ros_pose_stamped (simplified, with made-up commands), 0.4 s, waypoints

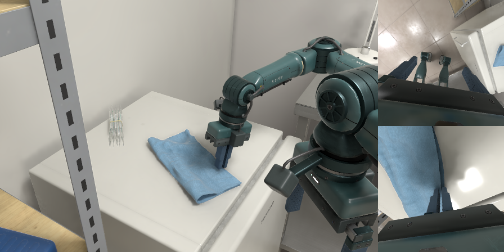R 393 -428 21, 17 5 -98, -94 -30 -18, 7. L 416 -5 233, 0 0 -100, 0 -100 0, 110. Camera 661 261 614, -21 -81 -54, -97 25 0
right_pose: {position: {x: 0.3932, y: -0.4281, z: 0.0209}, orientation: {x: -0.804, y: 0.588, z: -0.055, w: 0.072}}
right_gripper: {position: 0.0071}
left_pose: {position: {x: 0.4161, y: -0.0053, z: 0.2326}, orientation: {x: 1.000, y: 0.000, z: 0.000, w: 0.001}}
left_gripper: {position: 0.1100}

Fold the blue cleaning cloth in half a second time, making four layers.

right_pose: {position: {x: 0.3925, y: -0.4283, z: 0.0254}, orientation: {x: -0.804, y: 0.588, z: -0.054, w: 0.071}}
right_gripper: {position: 0.0179}
left_pose: {position: {x: 0.4161, y: -0.0052, z: 0.2326}, orientation: {x: 1.000, y: 0.000, z: -0.001, w: 0.001}}
